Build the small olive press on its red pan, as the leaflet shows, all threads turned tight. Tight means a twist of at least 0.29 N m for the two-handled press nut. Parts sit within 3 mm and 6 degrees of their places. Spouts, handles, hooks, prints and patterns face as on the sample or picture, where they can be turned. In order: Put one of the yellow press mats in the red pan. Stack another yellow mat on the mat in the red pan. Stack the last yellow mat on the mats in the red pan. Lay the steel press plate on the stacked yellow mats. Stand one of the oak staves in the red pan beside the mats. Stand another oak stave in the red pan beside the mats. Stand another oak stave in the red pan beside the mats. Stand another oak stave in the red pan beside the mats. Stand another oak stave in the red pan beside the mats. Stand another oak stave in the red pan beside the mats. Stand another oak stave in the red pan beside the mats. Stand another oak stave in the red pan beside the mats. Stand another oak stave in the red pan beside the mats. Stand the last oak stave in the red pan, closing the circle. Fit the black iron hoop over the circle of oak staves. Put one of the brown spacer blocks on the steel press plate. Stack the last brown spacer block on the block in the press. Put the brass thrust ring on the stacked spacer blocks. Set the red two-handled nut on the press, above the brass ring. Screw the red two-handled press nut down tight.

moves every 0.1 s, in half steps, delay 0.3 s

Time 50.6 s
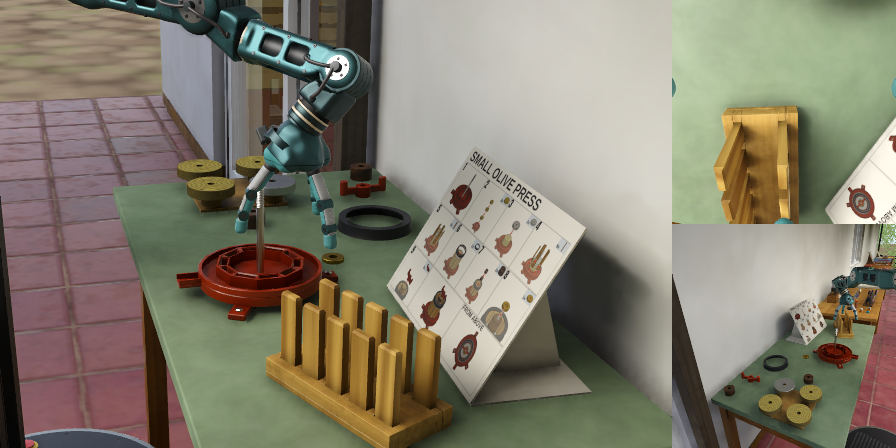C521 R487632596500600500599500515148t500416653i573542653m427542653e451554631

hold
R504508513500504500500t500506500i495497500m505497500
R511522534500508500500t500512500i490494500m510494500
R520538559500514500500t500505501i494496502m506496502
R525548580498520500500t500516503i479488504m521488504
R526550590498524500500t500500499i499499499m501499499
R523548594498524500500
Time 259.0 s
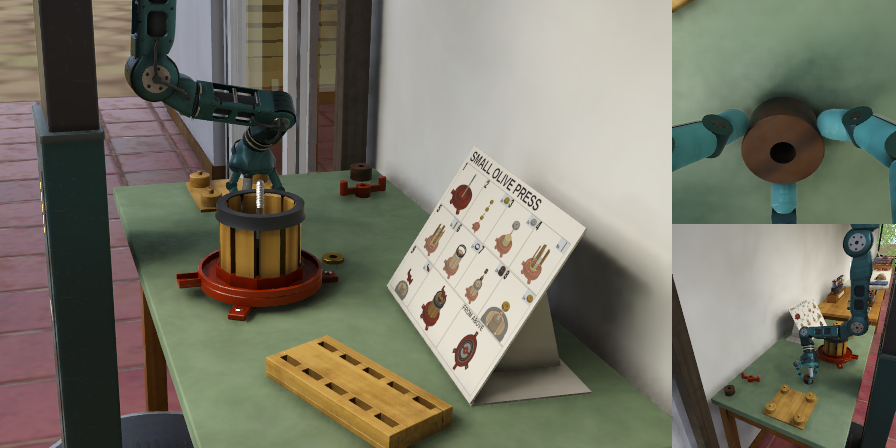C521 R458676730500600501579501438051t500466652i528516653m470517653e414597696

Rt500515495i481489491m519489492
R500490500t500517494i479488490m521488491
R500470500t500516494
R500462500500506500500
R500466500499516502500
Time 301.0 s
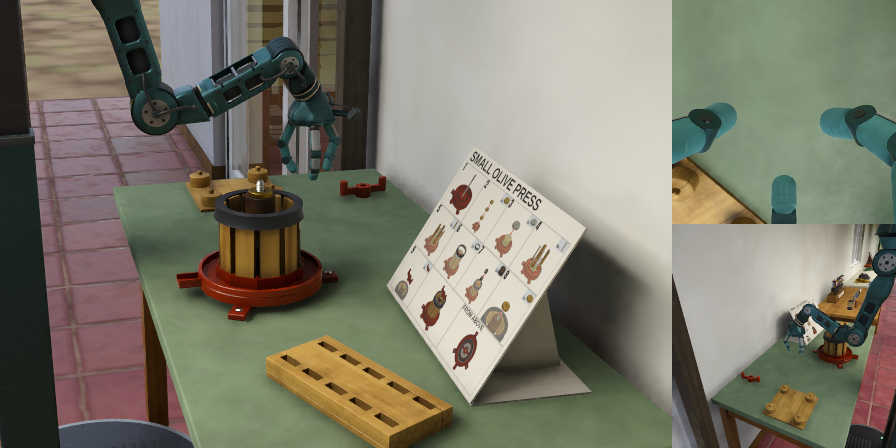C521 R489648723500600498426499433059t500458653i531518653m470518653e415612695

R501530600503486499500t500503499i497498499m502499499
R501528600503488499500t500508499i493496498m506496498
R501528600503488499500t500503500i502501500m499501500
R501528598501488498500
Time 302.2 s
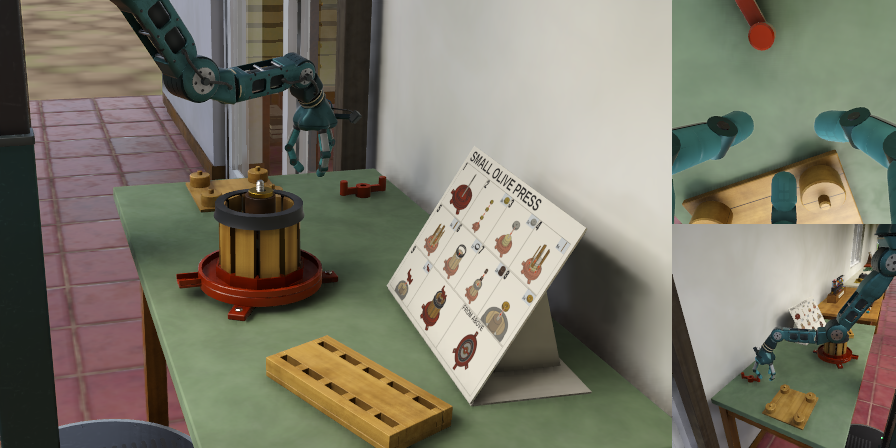C521 R490664776500600500443500418047t500468652i528516652m473516652e429602719

hold
B507500499
B521500498
B537500497
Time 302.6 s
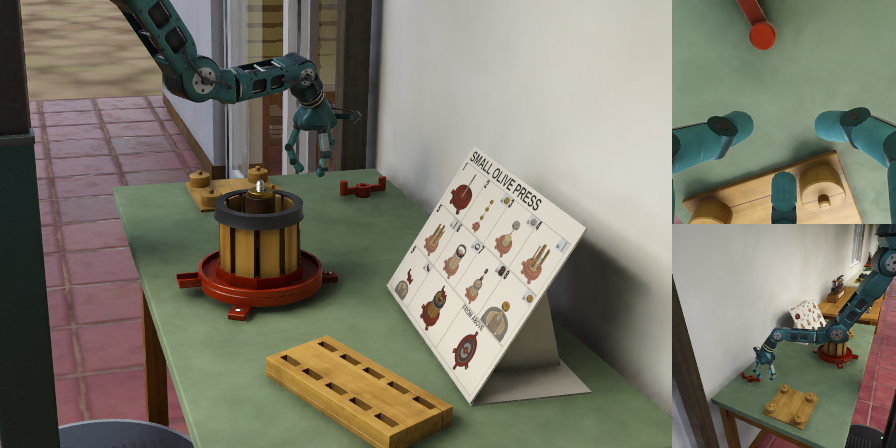C521 R490664776500600500444500417047t500468652i528516652m473516652e430602719

B547500497
B551500496
B548500496
B537500496
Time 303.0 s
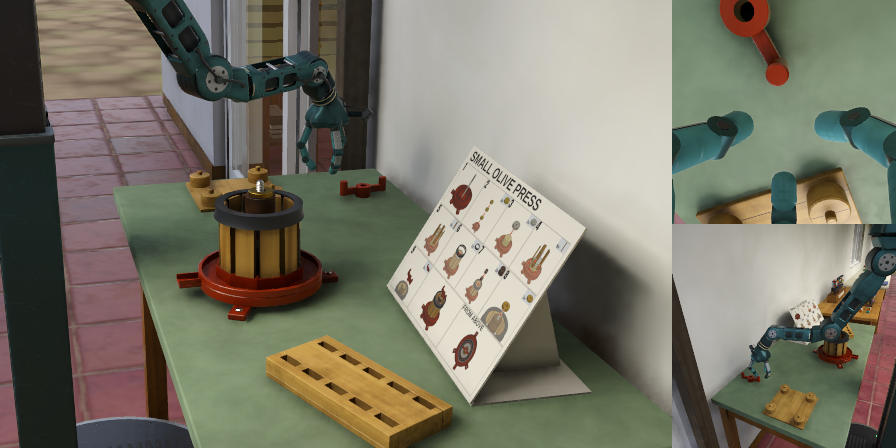C521 R500663779501600500443501418047t500468652i528516652m473516652e438602722

B521500498
hold
hold
hold
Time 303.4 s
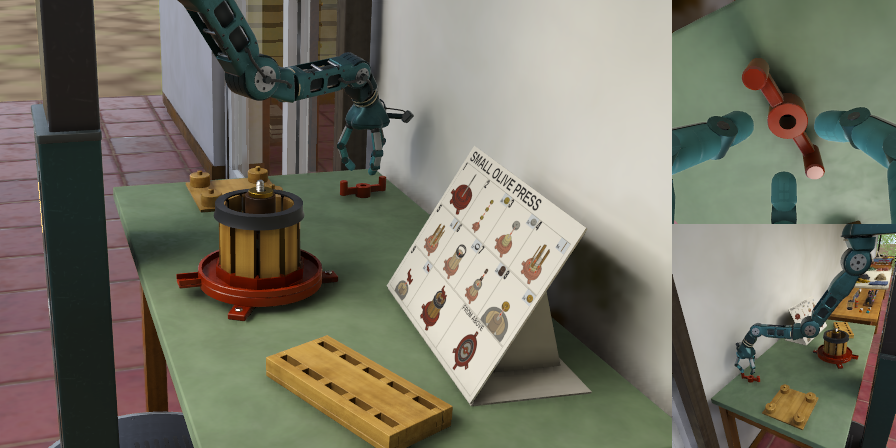C521 R519665785499600500443499418047t500468652i528516652m473516652e457602728

hold
hold
hold
hold
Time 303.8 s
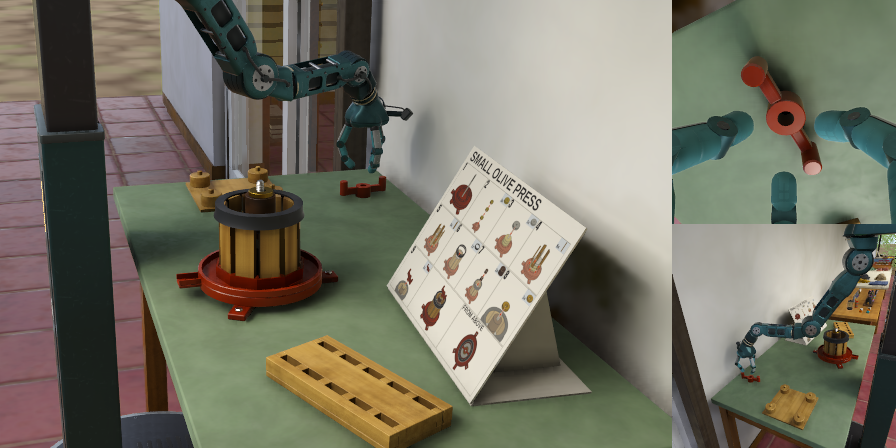C521 R519664784500600500442500418047t500468652i528516652m473516652e459602728

hold
R491518495
R487540494500502500500
R491546495
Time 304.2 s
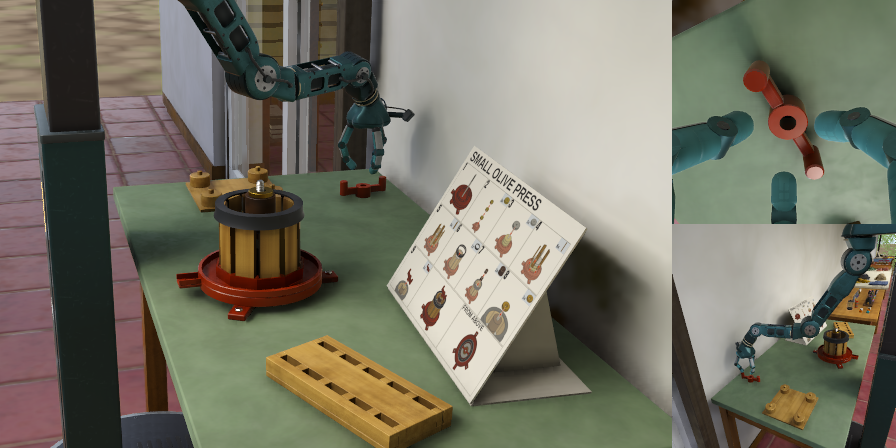C521 R520664785500600500442500418047t500468652i528516652m473516652e459602728

R498540499
R500536500
R500534500
R500522500
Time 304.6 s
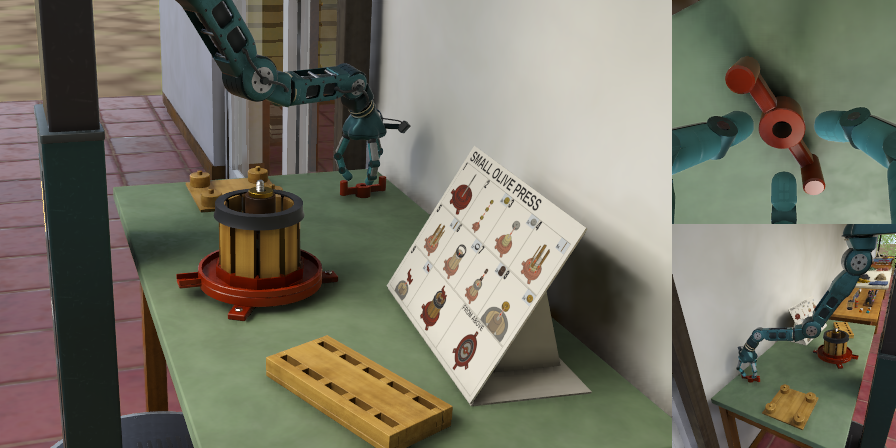C521 R518672784500600500442500419047t500468652i528516652m473516652e457603728

R500508500
hold
hold
Rt500505500i496498500m504498500
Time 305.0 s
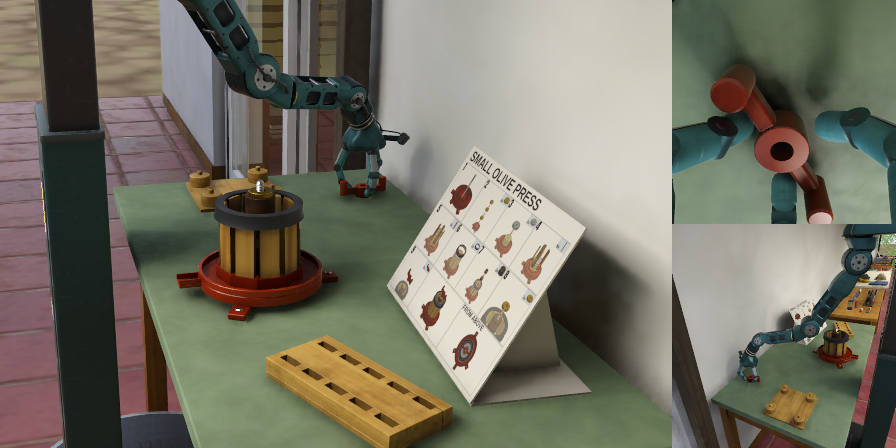C521 R518678784500600500442500419047t500468652i528516652m473516652e459602729

hold
Rt500505500i496498500
Rt500505500i496498500m504498500
Rt500505500i496498500
Rt500505500i496498500m504498500
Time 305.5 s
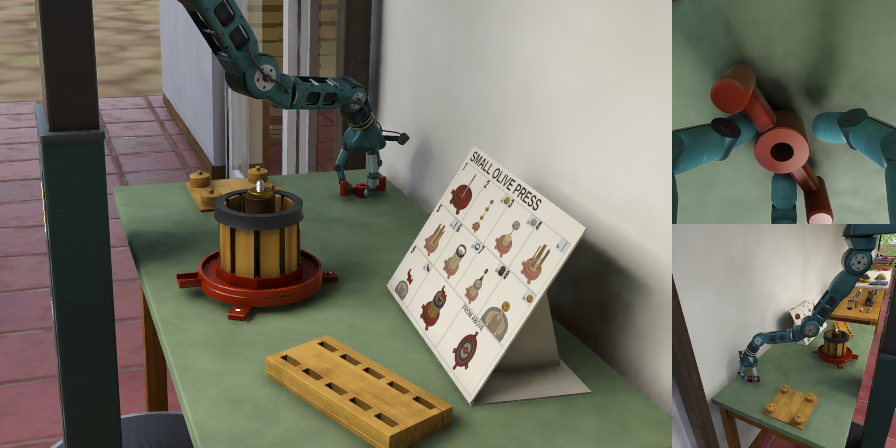C521 R518678784500600500442500419042t500472652i525515652m475515652e459602729

Rt500500499i501500500m504498500
Rt500499499m504498500
Rt500513495i484491493m513492494
Rt500525489i471483483m526485483
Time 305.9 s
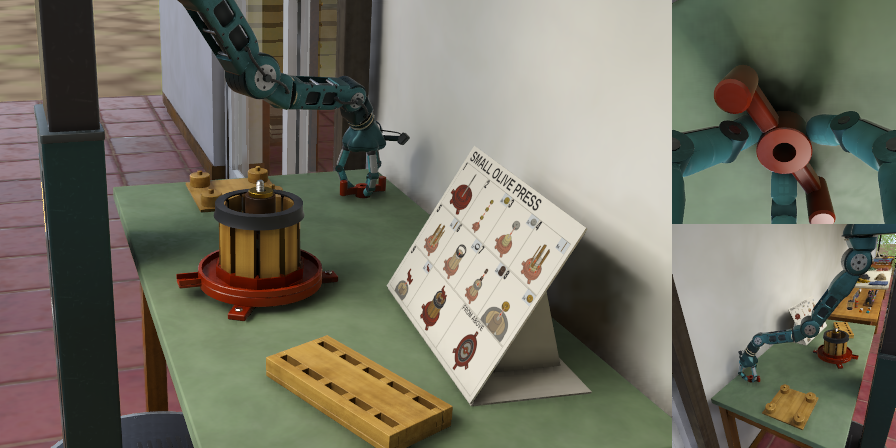C521 R518678784500600500442500419035t500475653i523513653m478513652e459602729

Rt500525488i470483482m526485482
hold
R500492500t500524488i471483482
R500480500t500525487i470483481m525485483
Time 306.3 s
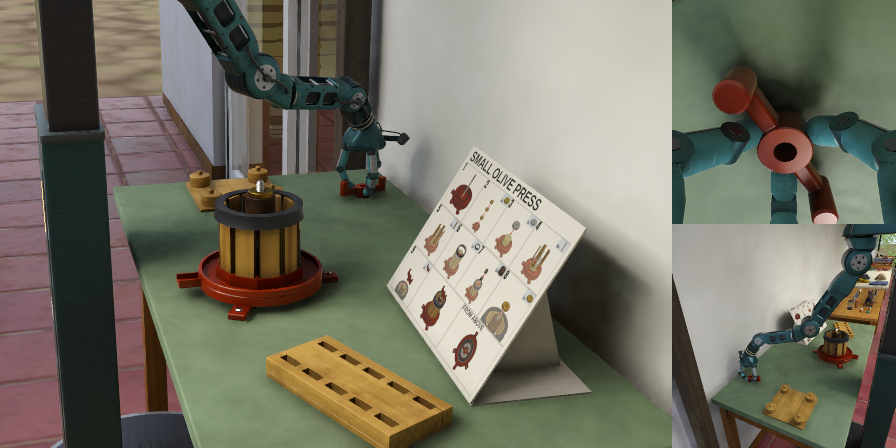C521 R518678784500600500442500419029t500477652i521512652m482510651e459602729

R502470501t500527486i468482479m527484481
R500470500t500529484i465480475m530482478
R498476499t500532481i462478471m533481474
hold
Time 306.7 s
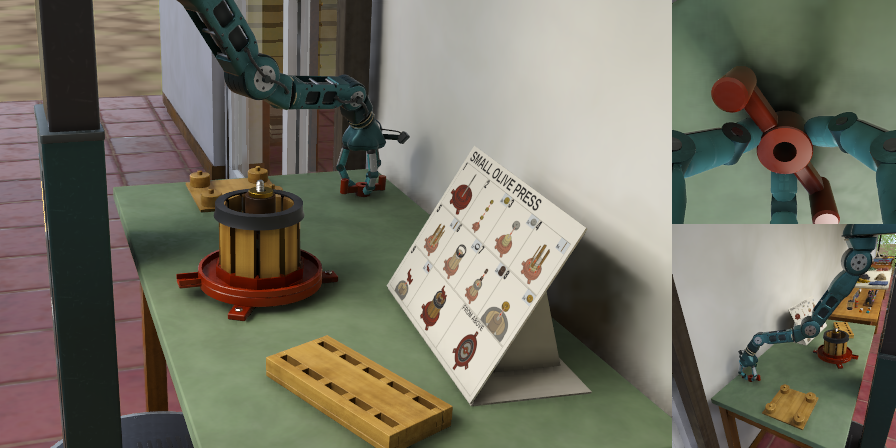C521 R518676784500600500442500419028t500477652i521512652m483510651e458602728

Rm533481475
hold
R502496501
hold
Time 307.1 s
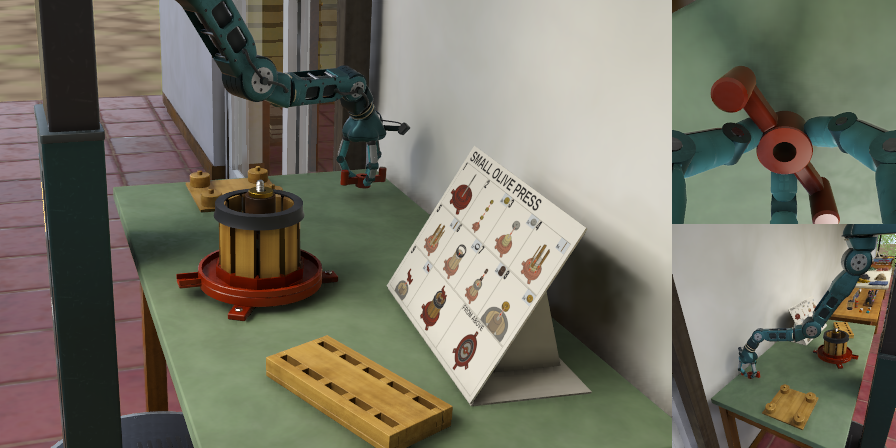C521 R518672784500600500442500419028t500478652i521512652m483510651e457603728

hold
R500496500
hold
hold
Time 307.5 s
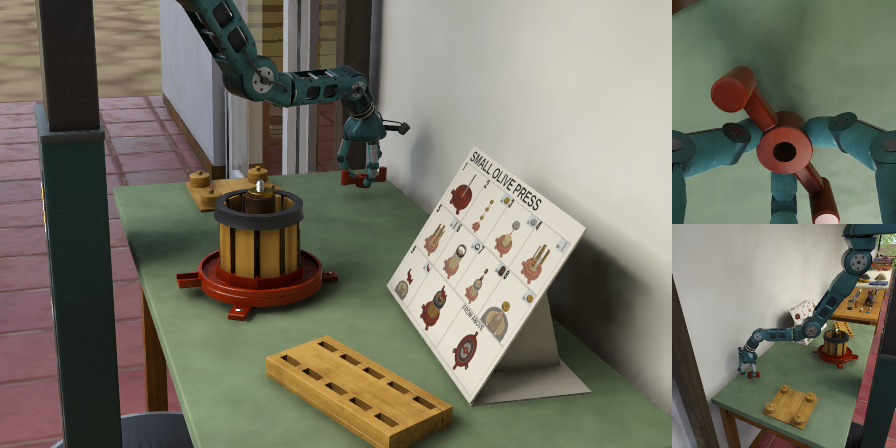C521 R518672784500600500442500419027t500478652i521512652m483510651e458603728

hold
R500492500
R500480500e498482499
R501464498e498466499
R501458498e500458500
R498464499m532481476e500462500
